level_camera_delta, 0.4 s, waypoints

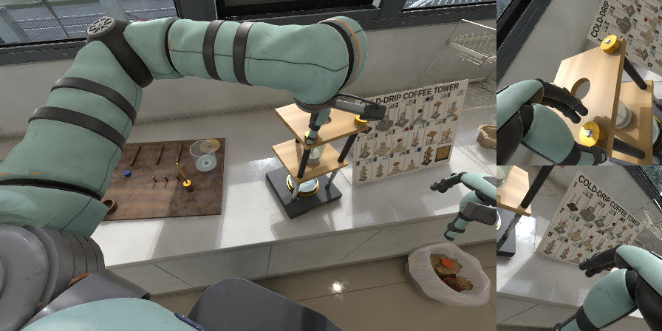R 341 330 159, 0 100 0, 38 0 93, 81, tips 13 -10 103, 18 89 104, 3 90 105. L 127 273 315, 0 100 -1, -36 0 -93, 41, tips 13 -12 105, 20 -66 106, 6 -66 106. Base. Head 22 45. Camera 1383, -3 77 64, 100 4 0

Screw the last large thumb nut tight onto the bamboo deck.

R501500501500500500500t500500500 L501509501500500500501t500500500i500500499m500500500 B500500500
